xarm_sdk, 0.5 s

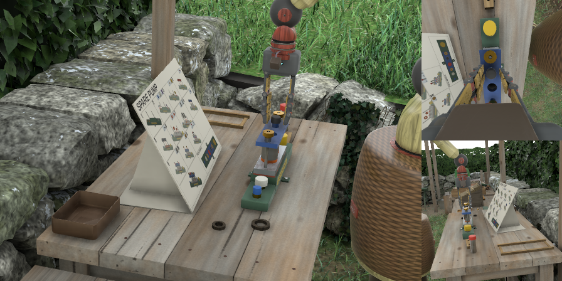R 412 -102 170, 0 0 -100, -94 33 0, 39. Base. Camera 751 1636 804, -9 -92 -38, -100 8 5
arm.set_servo_cartesian([412.3, -101.6, 169.6, -179.9, 0.0, -109.5])
arm.set_gripper_position(253)
base.move(0.0, 0.0, 0.0)

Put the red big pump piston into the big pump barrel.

arm.set_servo_cartesian([412.5, -102.4, 189.9, -179.9, 0.0, -109.5])
arm.set_gripper_position(252)
base.move(-0.1, 0.1, 0.0)
